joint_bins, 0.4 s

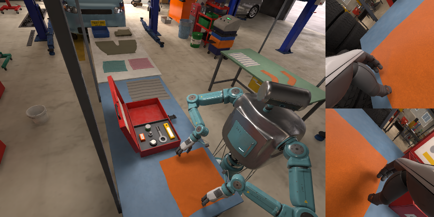R joints 74 32 -84 112 31 -83 80, 510 -90 37, 0 0 -100, 100 2 0, 51, tips 15 14 124, 21 79 125, 4 81 125. L joints 65 56 -75 119 32 -72 70, 504 230 32, 0 0 -100, -100 -2 0, 52, tips 15 -13 125, 21 -80 126, 4 -80 125. Torso joints 258. Base. Camera 952 390 1030, -32 -66 -68, -93 36 9

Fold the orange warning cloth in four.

120 127 125 121 119 136 129 138 128 125 128 128 130 128 128 128 128 121 126 126 123 120 134 130 139 128 128 128 128 128 128 128 128 128 128 128 128 128
